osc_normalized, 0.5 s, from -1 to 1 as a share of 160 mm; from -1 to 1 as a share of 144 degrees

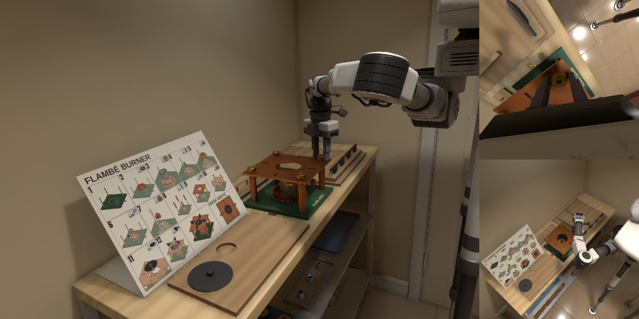R 547 56 137, 0 0 -100, -92 40 0, 36. Base. Camera 176 1033 482, 56 -77 -31, -82 -56 -10

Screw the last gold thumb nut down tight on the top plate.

[-0.001, 0.001, 0.002, -0.001, -0.001, 0.132, 0.98, 0.000, 0.000, 0.000]
